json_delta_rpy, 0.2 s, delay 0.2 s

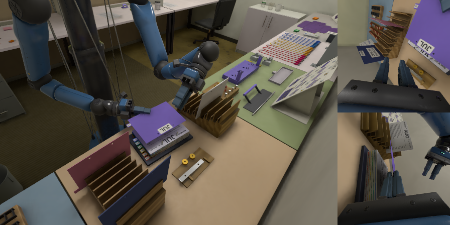R 398 1 97, 75 66 -2, 2 1 100, 4. L 557 18 239, 12 -78 -61, -10 60 -79, 26. Base. Camera 869 -364 656, -50 53 -68, 70 72 5

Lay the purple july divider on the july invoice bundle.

{"right": {"position": {"x": 6.4, "y": -1.0, "z": -1.4}, "grip": 0.00}, "left": {"position": {"x": -0.6, "y": 0.5, "z": 0.7}}}
